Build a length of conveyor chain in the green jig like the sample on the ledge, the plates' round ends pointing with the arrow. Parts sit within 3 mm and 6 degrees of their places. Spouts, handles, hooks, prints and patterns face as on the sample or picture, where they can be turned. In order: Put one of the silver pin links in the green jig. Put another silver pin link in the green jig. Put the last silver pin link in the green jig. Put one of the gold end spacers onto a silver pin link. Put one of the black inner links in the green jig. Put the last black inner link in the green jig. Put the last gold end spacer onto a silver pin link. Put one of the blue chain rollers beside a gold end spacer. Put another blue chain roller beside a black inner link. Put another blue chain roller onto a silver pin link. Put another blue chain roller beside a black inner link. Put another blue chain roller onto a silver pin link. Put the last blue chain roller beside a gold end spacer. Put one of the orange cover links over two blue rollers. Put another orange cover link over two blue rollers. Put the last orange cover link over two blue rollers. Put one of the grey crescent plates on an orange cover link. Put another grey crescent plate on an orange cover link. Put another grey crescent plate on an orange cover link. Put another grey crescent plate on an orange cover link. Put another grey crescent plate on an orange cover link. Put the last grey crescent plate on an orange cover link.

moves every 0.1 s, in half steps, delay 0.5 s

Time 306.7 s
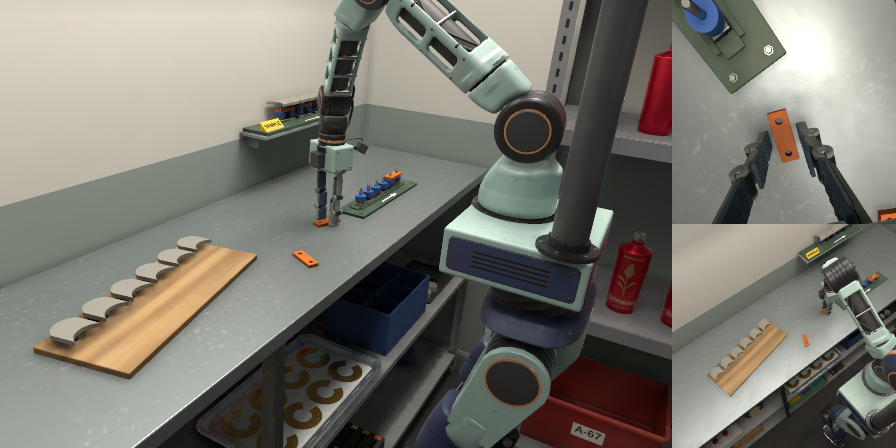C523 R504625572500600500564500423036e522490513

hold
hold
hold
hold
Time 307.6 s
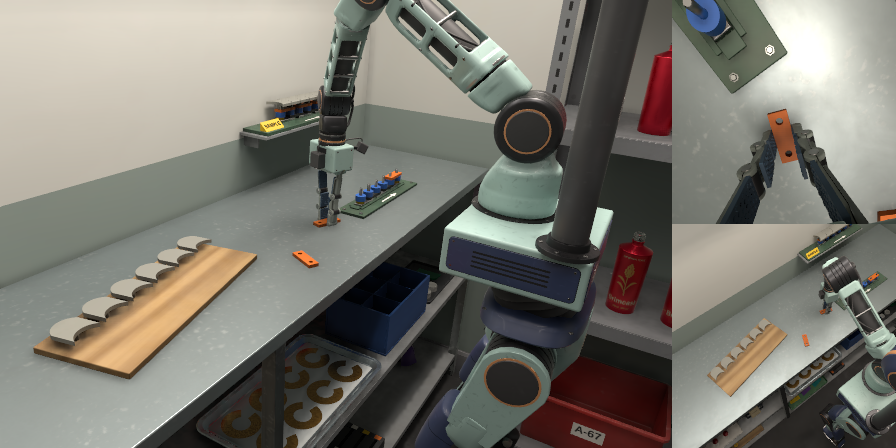C523 R504625572500600500565500424023e522490514

R543442561498486499500
R554470579500484500500e521504544
R559490588500484500500
R561500590500484500500
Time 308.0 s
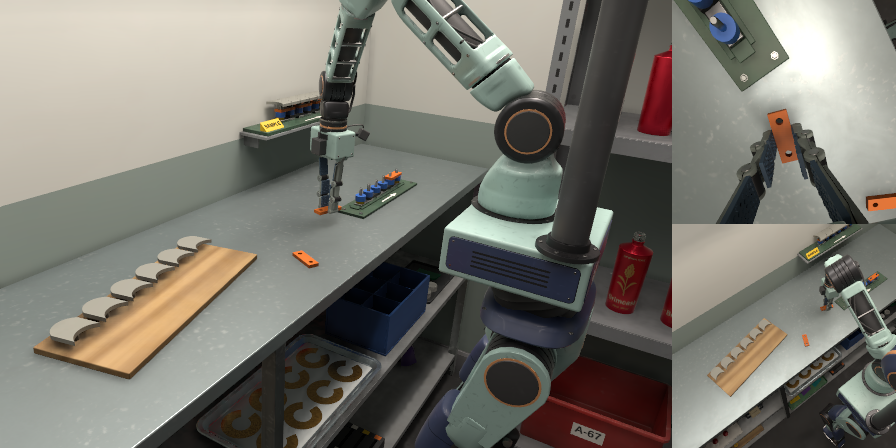C523 R505614573500600500566501425023e524486511

R561502590500484500500
R562500591503484500500
R562498591503484500500
R559500585500484500500
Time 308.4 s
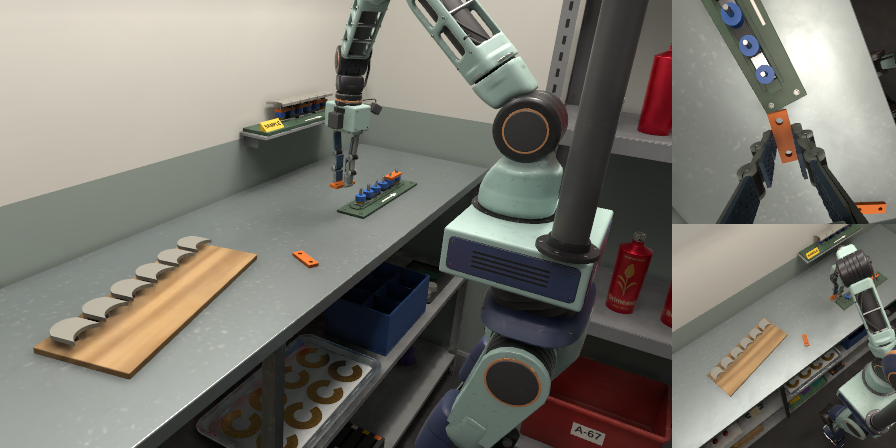C523 R515604587500600500574500433023e531482515

R557502581500486500500
R544512566
R530520546503496500500
R515524523
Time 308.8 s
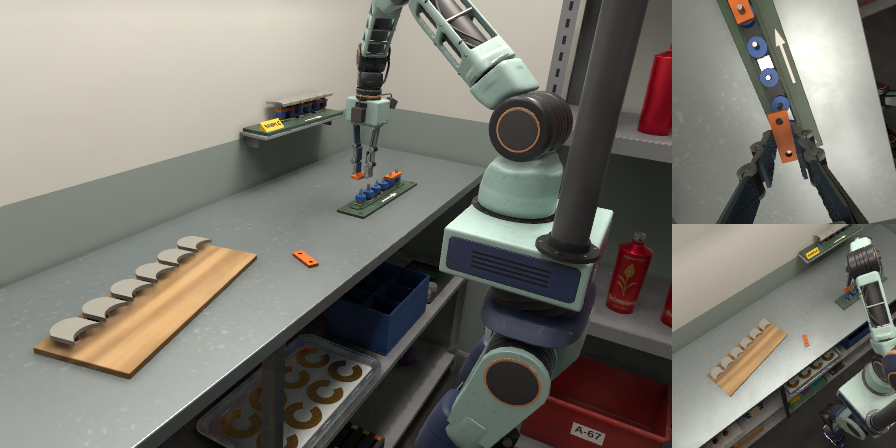C523 R528604607500600499582499442023e536488530

R505518509
R502510501
hold
R498500499
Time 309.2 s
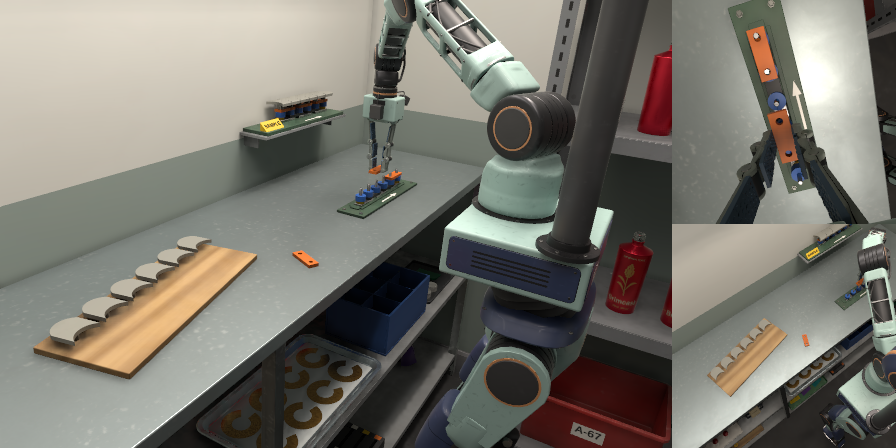C523 R538606623500600499586499449023e542496543

hold
hold
R502502501
R502506504499500502500
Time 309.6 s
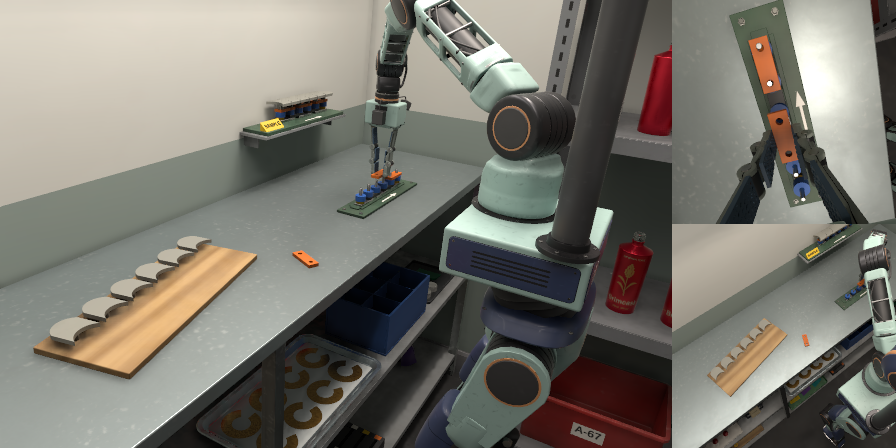C523 R540609625501600500586499450023e543499546

R500510503
R502510501
R500510500
R500510500
R500508500
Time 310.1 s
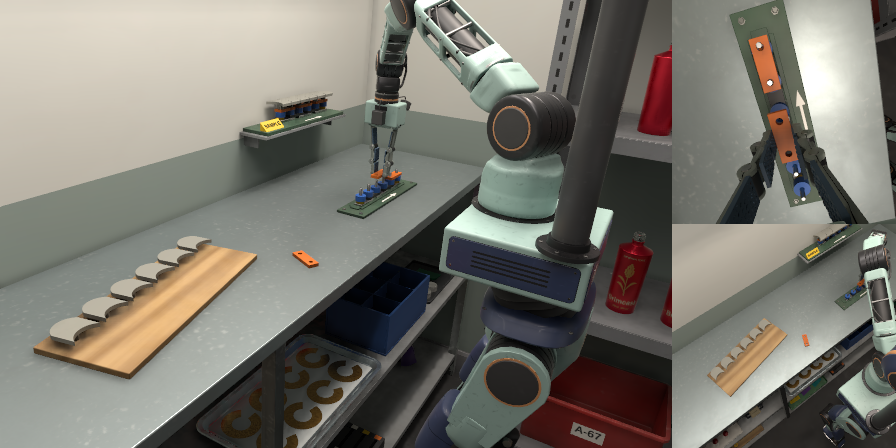C523 R540609625501600500586499450023e543499546

hold
hold
R498516499
R498526499
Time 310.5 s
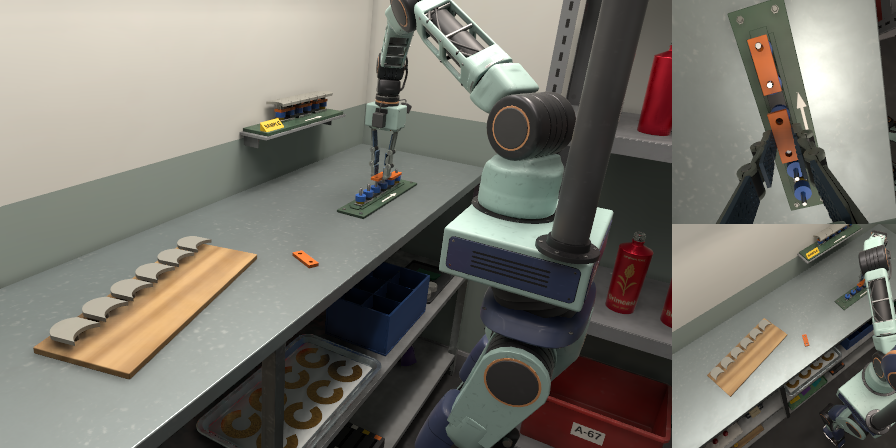C523 R540611625500600499586500450023e543500547

R500536500
R500542500
R500540500
R500534500
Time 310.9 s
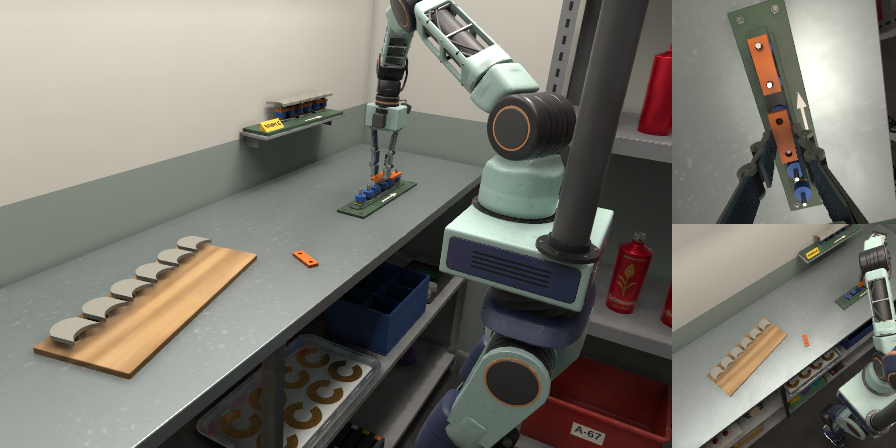C523 R540611625500600499586500450023e543500547

R500530500
hold
hold
R500516500
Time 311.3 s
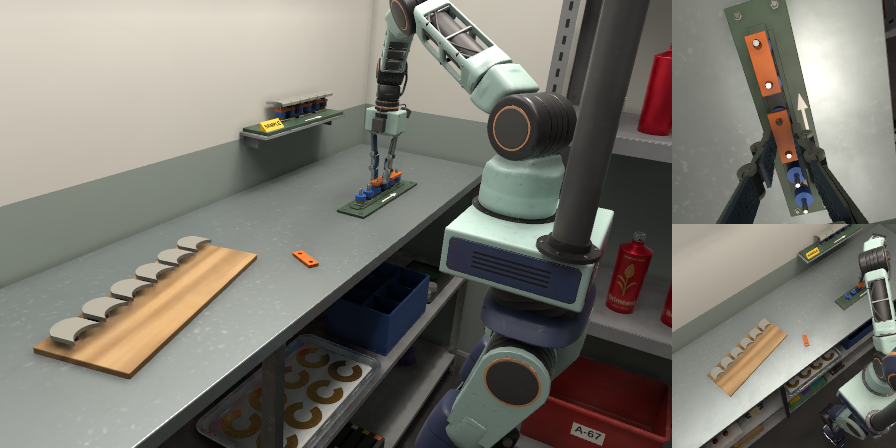C523 R540615625500600499587500450023e543502548

R500504500
R500502500
R500502500500502500510
R500502500500502500508
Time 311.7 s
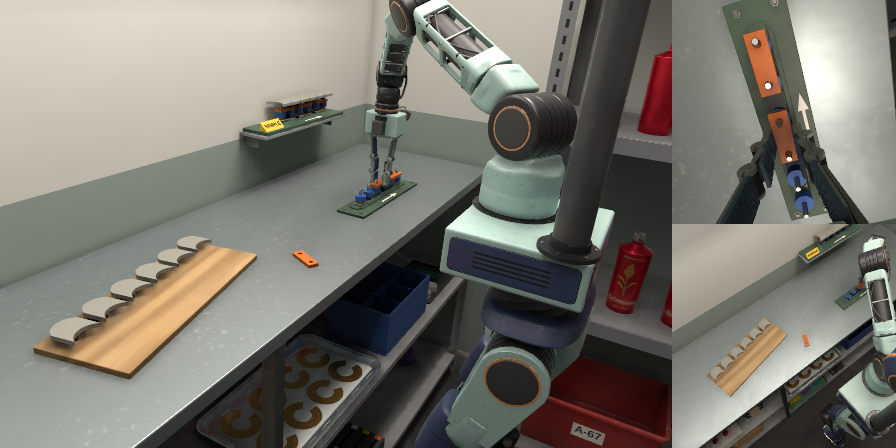C523 R540616625500600500587500450023e543503549

hold
hold
hold
hold
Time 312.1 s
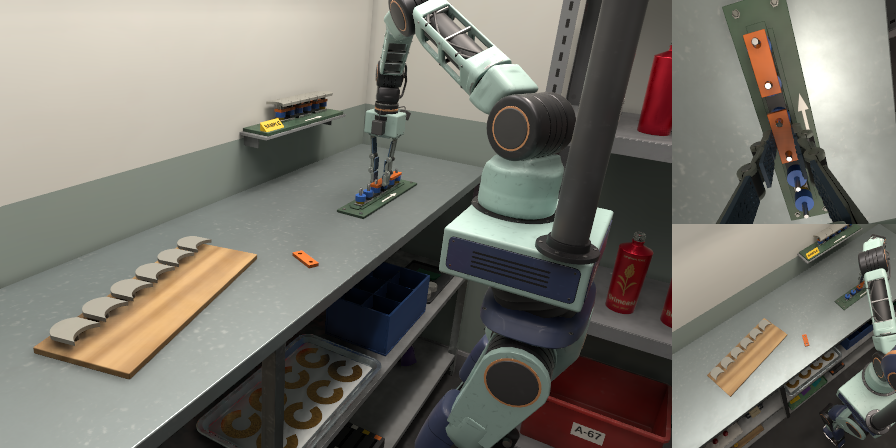C523 R540616625500600500587500450023e543502548

R500484500500500500505
R498468496
R491458480500498500500
R482460459500494500500
R466474428500486500500e478450445
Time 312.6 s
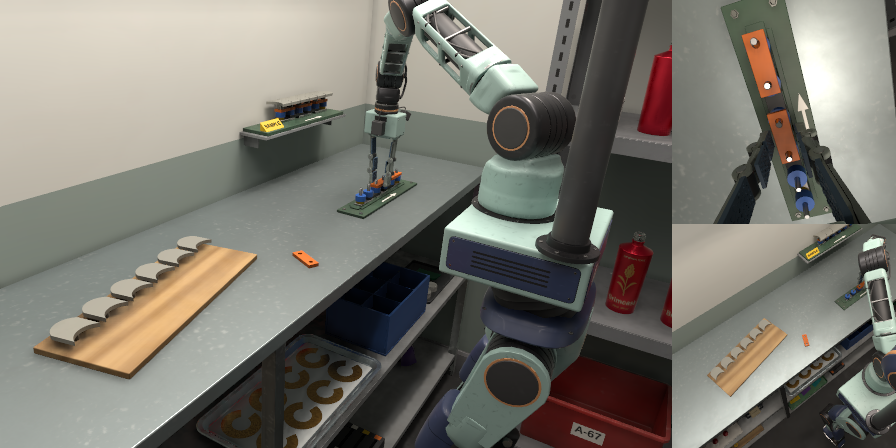C523 R540616625500600500586500449031e543502548

R454490402498478499500
R448500384498470499500
R448502381500462500500
R446500380500458500500
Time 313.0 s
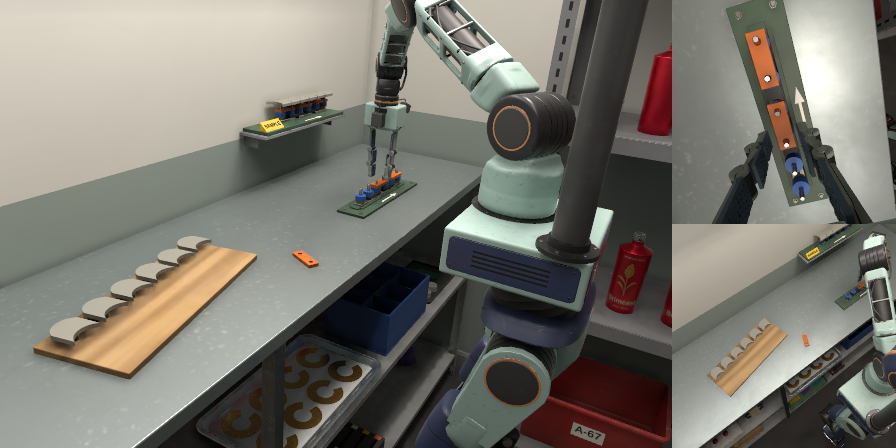C523 R538608621500600500587500451036e543495543

R446500380498458499500
R447500383498460499500
R446502380497460500500
R446500380497458500500
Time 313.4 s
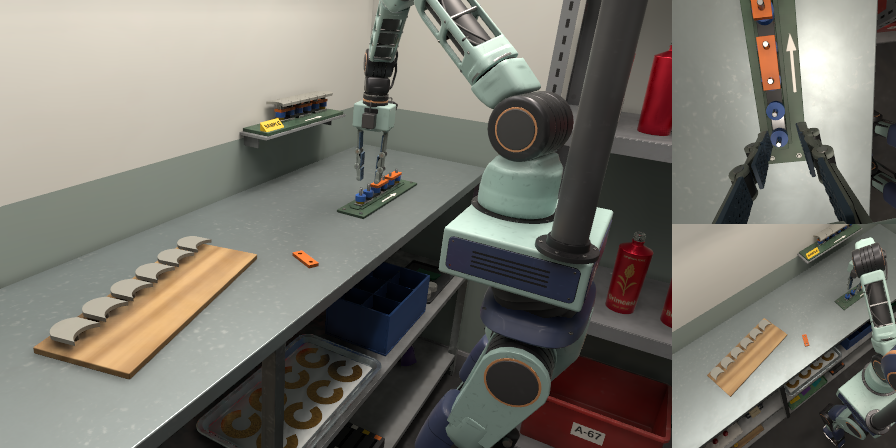C523 R528607597500600500596500471036e539483527

R447500383498458499500
R447500383498460499500
R447500383500460500500
R447500383499460502500
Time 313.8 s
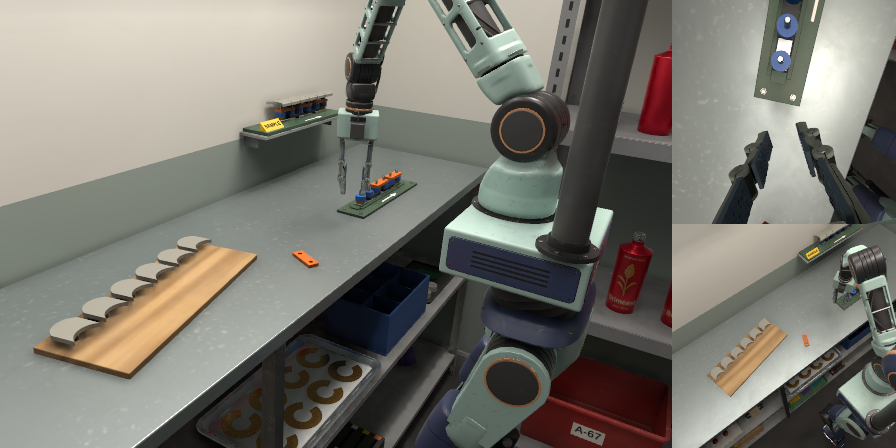C523 R518607574500600501600500498036e539475516

R447504383497462500500
R455516398498470499500
R462530414500478500500
R475544443499488502500
